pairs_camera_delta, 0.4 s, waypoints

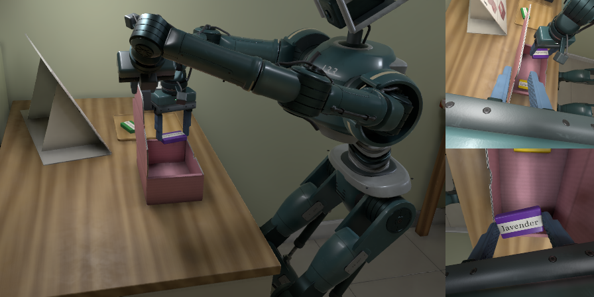R -136 -41 1320, -7 89 44, -86 17 -49, 69. L -173 -134 1060, -21 32 92, 96 -9 25, 28. Base. Camera 1464, 7 -90 -44

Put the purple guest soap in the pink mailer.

R: position x=-2 y=+64 z=-40 rotation rx=-1.4 ry=+13.7 rz=+6.9 grip=-5 | L: position x=+0 y=+0 z=+0 | base forward=+0 left=+0 turn_left=+0.0
